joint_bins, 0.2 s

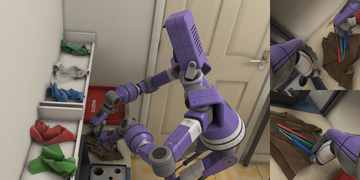R joints 64 27 -47 95 39 -62 5, 542 -51 17, 0 0 -100, 77 64 0, 7, tips 16 36 124, 21 59 125, 4 58 125, -13 54 121. L joints 104 57 -96 125 37 -61 68, 481 140 103, 0 0 -100, -97 25 0, 27, tips 15 -26 125, 21 -68 126, 4 -68 126, -12 -68 122. Torso joints 376. Base. Camera 472 1266 1305, -7 -80 -59, -100 1 9

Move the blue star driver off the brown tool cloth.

128 128 128 128 128 128 128 0 128 128 128 129 127 128 128 127 127 128 128 128 128 128 128 128 128 128 128 73 128 128 128 128 128 128 128 128 128 128 128 128 128 128 128 128
